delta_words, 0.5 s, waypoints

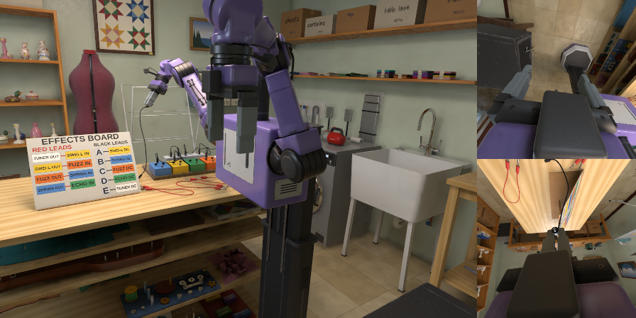R -446 158 1596, -41 83 -38, 68 1 -73, 10. L -12 110 535, 0 100 0, -51 0 86, 94. Base. Camera 1413, 1 26 97, 100 -3 0

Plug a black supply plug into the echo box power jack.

R right 14 up 44 near 7 tipaway 4 ccw 5 tipright 4 close 10 L right 0 B500500500
